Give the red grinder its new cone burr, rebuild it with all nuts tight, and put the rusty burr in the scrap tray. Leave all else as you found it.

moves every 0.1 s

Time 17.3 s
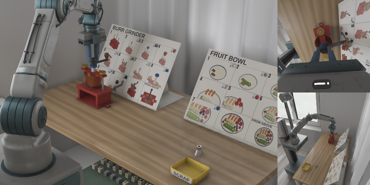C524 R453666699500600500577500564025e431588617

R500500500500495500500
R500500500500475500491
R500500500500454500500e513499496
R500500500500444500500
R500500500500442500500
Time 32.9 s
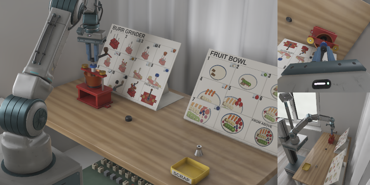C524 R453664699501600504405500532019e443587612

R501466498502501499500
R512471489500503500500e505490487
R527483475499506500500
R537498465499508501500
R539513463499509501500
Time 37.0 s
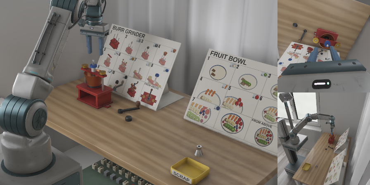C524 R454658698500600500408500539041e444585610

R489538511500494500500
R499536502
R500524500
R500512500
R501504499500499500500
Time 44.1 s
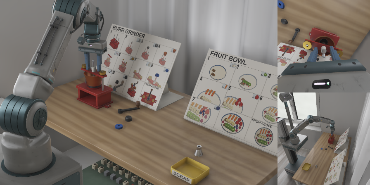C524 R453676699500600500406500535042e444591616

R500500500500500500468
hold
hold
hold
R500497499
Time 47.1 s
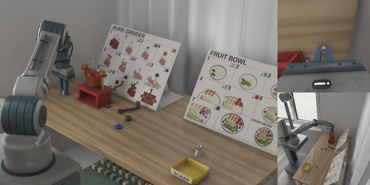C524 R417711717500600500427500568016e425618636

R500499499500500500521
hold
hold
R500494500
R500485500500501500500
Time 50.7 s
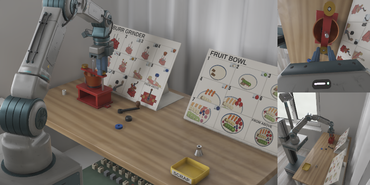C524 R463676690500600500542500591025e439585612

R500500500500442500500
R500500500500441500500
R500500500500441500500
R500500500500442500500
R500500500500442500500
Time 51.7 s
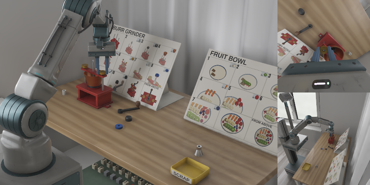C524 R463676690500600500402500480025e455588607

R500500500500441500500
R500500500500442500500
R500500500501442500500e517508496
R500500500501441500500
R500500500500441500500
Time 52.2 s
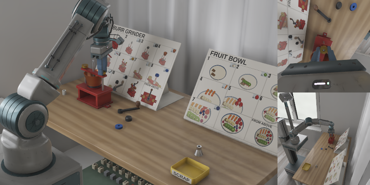C524 R463676690500600500474500404025e463591606

R500500500500442500500
R500500500500442500500
R500500500500457500500
R500500500500481500500
hold
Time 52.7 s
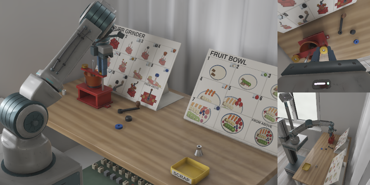C524 R463676690500600500553500415025e468595605

hold
R500500500500500500512
hold
hold
hold
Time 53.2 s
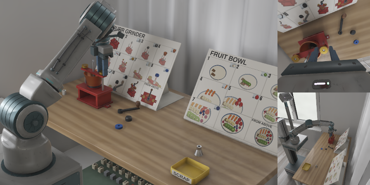C524 R463676690500600500553500415037e468595605

R500500500500505500500
R500500500500526500500e497497500
R499500500500547500500
R499500500500555500500
R500500500500556500500
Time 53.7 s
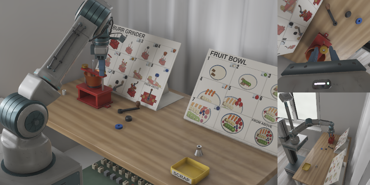C524 R463676690500600500488500401037e465593605

R500499500501557500500
R500499499500557500500
R500499499500557500500
R500500500500557500500
R500500500500556500500
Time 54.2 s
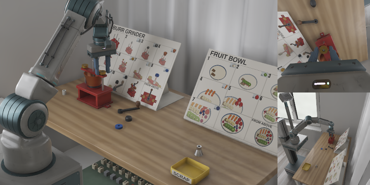C524 R463676690500600500407500464037e456588607

R500500500500556500500e489497503
R500500500500557500500
R500500500501557501500
R499499500501557500500
R500500500500557500500
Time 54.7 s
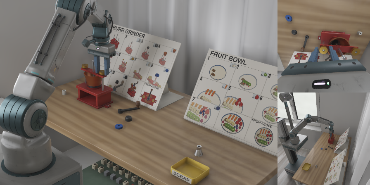C524 R463676690500600500424500564037e449586609

R500500500500556501500
R500500500500556501500
R500499499500557500500
R500500500500557500500
R500500500500556500500
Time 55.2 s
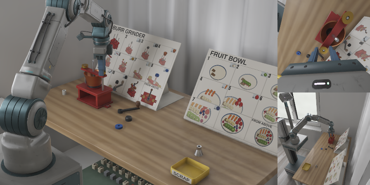C524 R463676690500600500520500598037e441585611

R500500500500556500500
R500500500500557500500
R500500500500552500500
R500500500500531500500
hold
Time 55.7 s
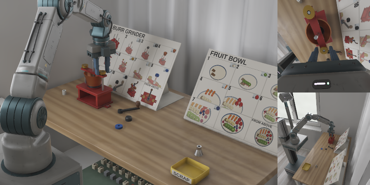C524 R463676690500600500585500553037e434585613

hold
R501500499500500500482
hold
hold
hold
R500500500500499500500
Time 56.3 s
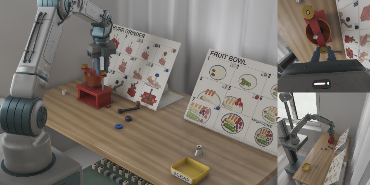C524 R463676690500600500585500553025e434585613

R500500500500484500492
R500500500500461500500e513499495
R500500500500446500500
R500500500500442500500
R500500500500442500500
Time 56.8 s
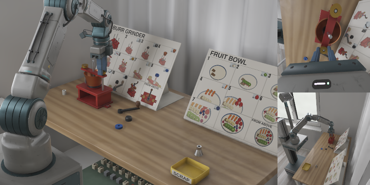C524 R463676690500600500529500596025e440585611

R500500500500442500500
R500500500500441500500
R500500500500441500500
R501500500500442499500
R500500500500442499500
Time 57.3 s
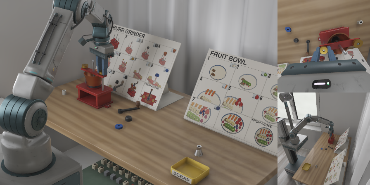C524 R463676690500600500428500569025e447585609

R500500501500441500500
R500500501500441500500e518506495
R500500501500442500500
R500500501500442500500
R500500501500441499500
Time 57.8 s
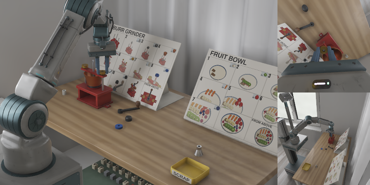C524 R463676690500600500406500467025e456588607

R500500501500441500500
R500500500500442500500
R500500500500442500500
R500500500500441500500
R499500500500441500500e517510497
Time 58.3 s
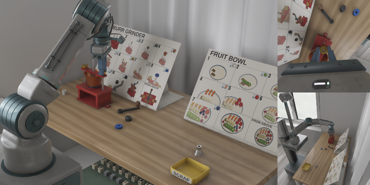C524 R463676690500600500487500401025e463592605

R499500500500442500500
R499500500500442500500
R500500500500457500500
R500500499500480500500
hold
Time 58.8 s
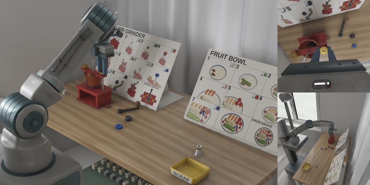C524 R463676690500600500565500424025e470596604

hold
R500500499500500500512
hold
hold
hold
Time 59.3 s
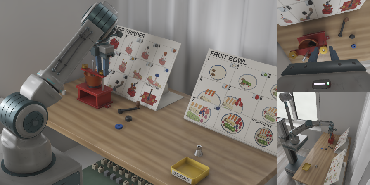C524 R463676690500600500565500424037e470596604

R500500500500506500500
R500500500500526500500
R499500500500546500500
R499500500500555500500
R500500500500557500500e488493502
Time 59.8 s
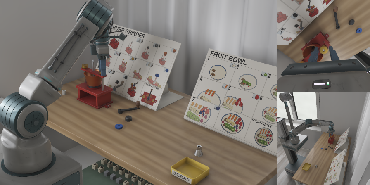C524 R463676690500600500513500401037e465593605

R501499500501557500500
R500499500501557500500
R499499500500557500500
R500500500500557501500
R501500500500557501500
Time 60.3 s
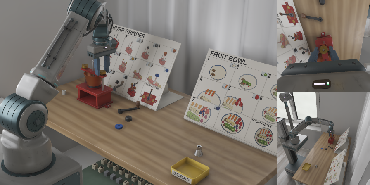C524 R463676690500600500419500442037e458589606

R500499500500556500500
R499500500500556500500
R500500500500557500500
R501500500500557500500
R500500500500557501500e489497503
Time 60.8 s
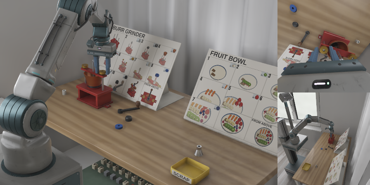C524 R463676690500600500410500544037e449586609

R500499500500556501500
R500499499500556500500
R499500500500557500500
R499500500500557500500
R501500500500557500500
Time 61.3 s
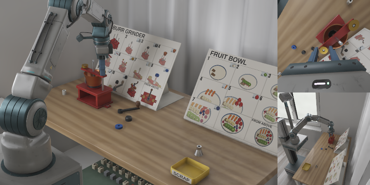C524 R463676690500600500495500600037e442585611

R500500500500556500500
R500500500500556500500
R500500500500551500500
R500500500501531500500
hold
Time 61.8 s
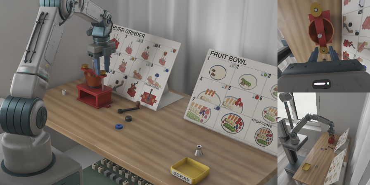C524 R463676690500600500575500566037e435584613

R500499499500501500500
hold
R500500500
R500500500500500500482
hold
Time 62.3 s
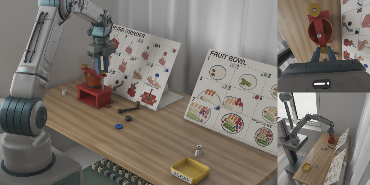C524 R463676690500600500576500565025e435584613

hold
hold
R500500500500494500492
R500500500500473500500e510500496
R500500500500452500500
R500500500500443500500
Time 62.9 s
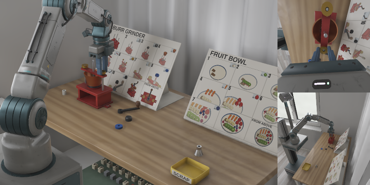C524 R463676690500600500547500589025e439584612

R500500500500442500500
R500500500500442499500
R501500500500442499500
R501500500500441500500
R500500500500441500500
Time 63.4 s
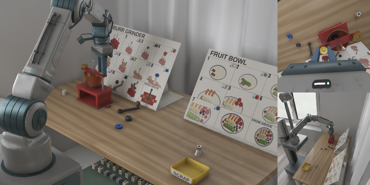C524 R463676690500600500442500582025e446585609

R500500500500442500500
R500500500500442499500
R500500500500441499500e518505496
R500501500500441499500
R500501500500442500500
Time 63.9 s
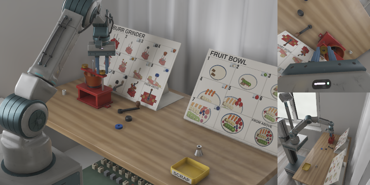C524 R463675690500600500401500485025e455587607

R500501500500442500500
R500501500500441499500
R500501500500441499500
R500501500500442500500
R500501500500442500500
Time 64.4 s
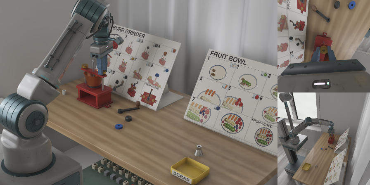C524 R463675690500600500468500405025e463591605

R500501500500441500500
R500501500500441500500e516512497
R500501500500442500500
R500501500500447500500
R500501500500468500500
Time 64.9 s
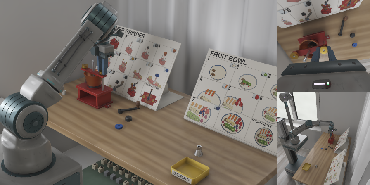C524 R463675690500600500568500427025e470597604

hold
hold
R500501499500500500512
hold
hold
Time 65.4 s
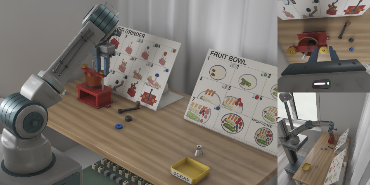C524 R463675690500600500575500434037e471597604

R500500500
hold
R500500500500515500500
R500500500500538500500
R499499500500552500500
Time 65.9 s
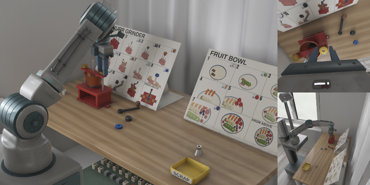C524 R463676690500600500546500411037e469595604

R499499500500556500500e488491502
R500500500500557500500
R501500500500557500500
R500499500500557500500
R500500499500557500500
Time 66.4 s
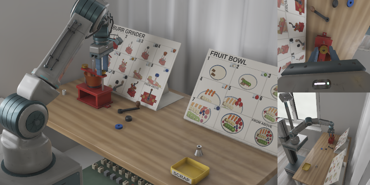C524 R463675690500600500444500417037e461590606

R500500500500557500500
R500500500500556500500
R500499500500556500500
R500500500500557500500e489496503
R500499500500557500500
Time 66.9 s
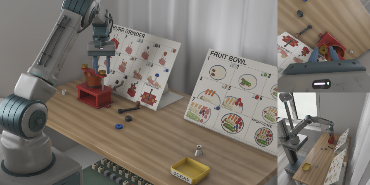C524 R463676690500600500400500510037e453587607

R500500500500557501500
R499500500500557501500
R500500500500556500500
R500499500500556500500
R500499499500557500500
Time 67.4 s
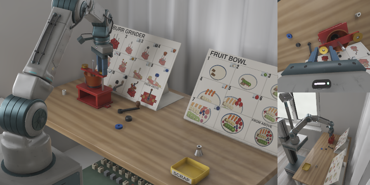C524 R463675690500600500461500592037e446585610

R500500500500557500500
R500501500500556500500
R500500500500556500500
R500499499500557500500
R500499500501542500500
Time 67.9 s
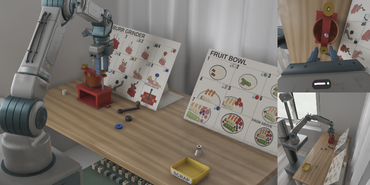C524 R463675690500600500560500580037e438584612

R500500500500519500500
hold
hold
R500500500500499500482
hold
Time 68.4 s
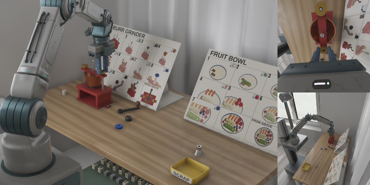C524 R463675690500600500566500575025e436585612

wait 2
R500500500500500500492
R500500500500485500500
R500500500500461500500
R500500500500446500500
R500500500500442500500e517500493
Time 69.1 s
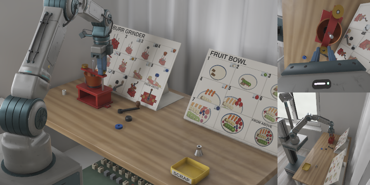C524 R463675690500600500523500597025e440585611

R500500500500442500500
R500500500500442500500
R500500500501441500500
R500500500501441500500
R500500500500442499500
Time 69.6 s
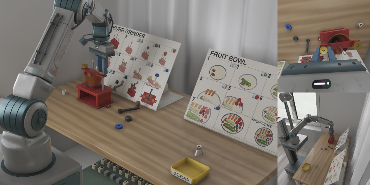C524 R463675690500600500424500565025e448585609

R500500500500442500500
R500499500500441500500
R500499500500441499500
R500499500500442500500e517506495
R500499500500442500500
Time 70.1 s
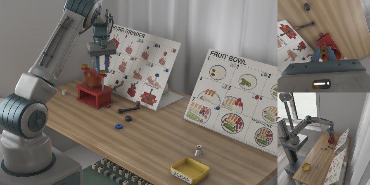C524 R463675690500600500408500461025e456588607

R500499500500442500500
R500499500500441500500
R500499500500441500500
R500499500500442500500
R500499500500442500500e516510496
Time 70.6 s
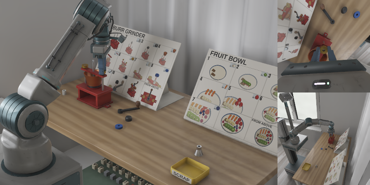C524 R463675690500600500493500400025e464592605

R500499500500441500500
R500499500500441500500
R500499499501442500500
R500499499500457500500
R500500500500481500500
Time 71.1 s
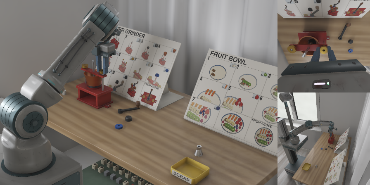C524 R463675690500600500581500442025e471597604

R500500500500496500500
R500500499
hold
R500494500
R500484500
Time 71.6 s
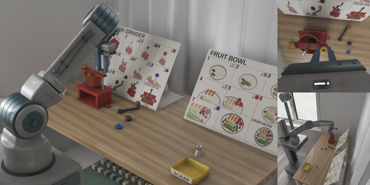C524 R463673690500600500583500444025e471597604

R507480495500513500500
R518481487500534500500e499486486
R529488480500547500500e501485481
R534497477500551500500e502486481
R535504477500551500500
